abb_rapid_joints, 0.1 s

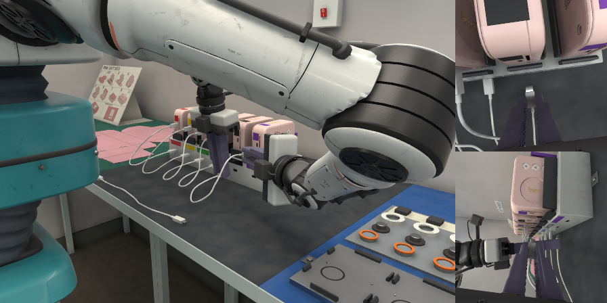R joints 52 59 -91 98 -159 -31 -51, 479 -86 121, 39 92 -9, -8 -6 -99, 12. L joints 92 13 -113 85 -96 64 -105, 509 34 45, 17 0 -99, 0 -100 0, 15. Torso joints 387. Base. Camera -84 -599 349, 67 69 -28, 72 -70 0
T_ROB_R: MoveAbsJ [51.5,58.8,-90.9,97.9,-159.0,-31.3,-51.5], vmax, fine, tool0;
T_ROB_R: g_MoveTo 11.9;
T_ROB_L: MoveAbsJ [92.0,12.8,-113.3,85.2,-96.2,64.3,-104.7], vmax, fine, tool0;
T_ROB_L: g_MoveTo 14.8;
Set_torso [387.2];
Set_base [0.0,0.0,0.0];

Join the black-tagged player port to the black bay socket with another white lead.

T_ROB_R: MoveAbsJ [53.6,56.5,-94.6,91.8,-157.9,-41.8,-54.7], vmax, fine, tool0;
T_ROB_R: g_MoveTo 0.0;
T_ROB_L: MoveAbsJ [91.5,12.1,-113.0,81.9,-95.5,64.0,-107.6], vmax, fine, tool0;
T_ROB_L: g_MoveTo 0.0;
Set_base [0.2,0.1,0.0];
